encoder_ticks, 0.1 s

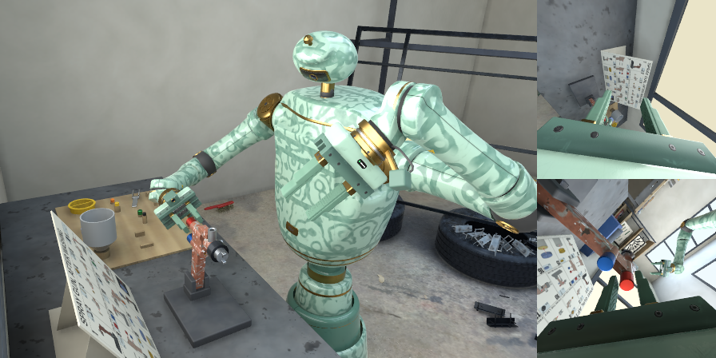R joints 46 35 -53 98 146 -50 142, 460 2 213, 1 100 0, -88 1 48, 30. L joints 2 90 42 112 -100 94 -110, 439 402 435, 62 -35 -71, 70 -18 70, 52. Torso joints 338. Base. Camera 805 868 708, -51 -78 -37, -85 53 4
2566,2447,1449,3168,3714,1483,3658,30,2069,3073,2522,3317,905,3117,795,52,338,0,0,2048

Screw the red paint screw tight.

2517,2408,1528,3159,3655,1425,3418,37,2069,3073,2522,3317,905,3118,794,52,338,0,0,2048
